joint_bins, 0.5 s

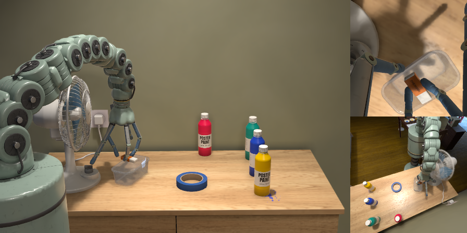R joints 61 23 -12 11 13 22 93, 462 -395 906, 5 4 -100, -71 -70 -6, 37, tips 0 -21 190, 129 -42 174, 17 23 191, -15 20 191, -129 -42 174. Torso joints 219. Camera -1261 -58 1654, 90 -29 -32, -31 -95 -2

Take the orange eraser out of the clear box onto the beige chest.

119 110 139 160 152 106 78 31 128 128 128 128 128 128 128 128 128 128 128 128 128 128 128 128
